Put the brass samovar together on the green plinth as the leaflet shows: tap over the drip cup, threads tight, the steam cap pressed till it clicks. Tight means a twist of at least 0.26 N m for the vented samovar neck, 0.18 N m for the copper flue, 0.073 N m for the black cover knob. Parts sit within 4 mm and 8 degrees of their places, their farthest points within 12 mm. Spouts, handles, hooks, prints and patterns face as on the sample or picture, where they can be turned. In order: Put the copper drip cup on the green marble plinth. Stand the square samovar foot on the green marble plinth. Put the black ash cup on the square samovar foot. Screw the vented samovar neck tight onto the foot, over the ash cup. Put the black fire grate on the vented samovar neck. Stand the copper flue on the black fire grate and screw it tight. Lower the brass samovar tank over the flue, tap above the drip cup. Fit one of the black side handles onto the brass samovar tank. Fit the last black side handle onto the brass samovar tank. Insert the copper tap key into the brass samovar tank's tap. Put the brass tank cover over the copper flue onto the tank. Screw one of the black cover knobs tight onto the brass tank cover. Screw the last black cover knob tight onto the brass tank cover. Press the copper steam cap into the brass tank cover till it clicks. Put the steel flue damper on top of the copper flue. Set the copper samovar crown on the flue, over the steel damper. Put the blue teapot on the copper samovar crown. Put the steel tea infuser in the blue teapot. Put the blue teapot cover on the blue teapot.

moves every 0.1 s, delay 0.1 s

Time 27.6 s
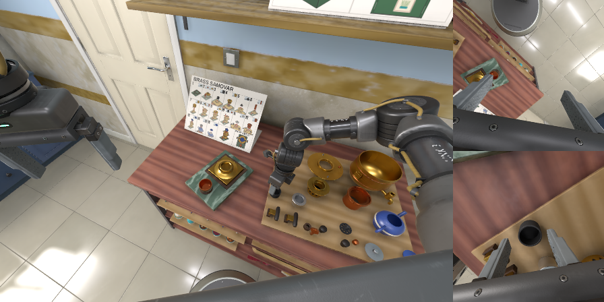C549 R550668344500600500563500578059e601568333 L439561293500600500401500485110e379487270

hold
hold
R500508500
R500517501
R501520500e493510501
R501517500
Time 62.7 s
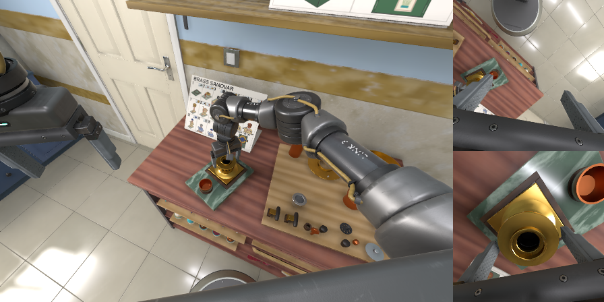C549 R498662372500600500408500460100e542570338 L439561293500600500401500485110e379486269

R500500500500460500500
R500499500500447500500
R500499500500446500500
R501500499500446500500e498486502
R501500499500446500500
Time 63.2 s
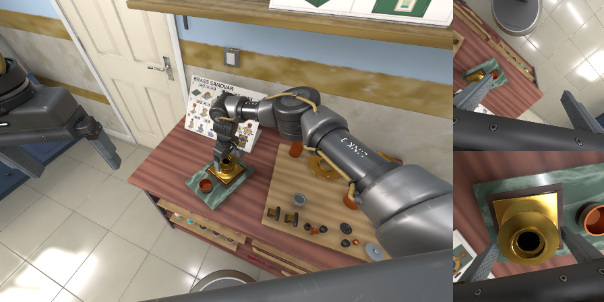C549 R498662372500600500446500416100e541567338 L439561293500600500401500485110e379486269

R501500500500446500500
R500499500500446500500
R500500499500445500500
R500499500500446500500e497492500
R500500500500446500500e499498500
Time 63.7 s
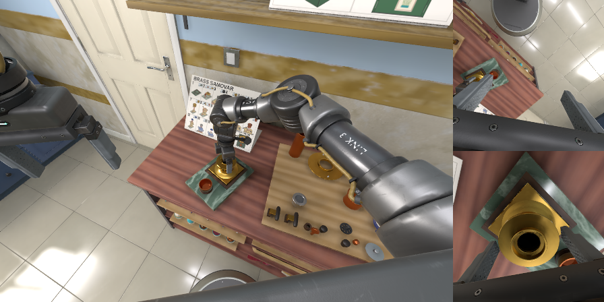C549 R498662372500600500532500405100e540560338 L439561293500600500401500485110e379486269

R500500500500449500500e500501500
R500500500500459500500
R501500500500473500500
R500500500500486500500
hold
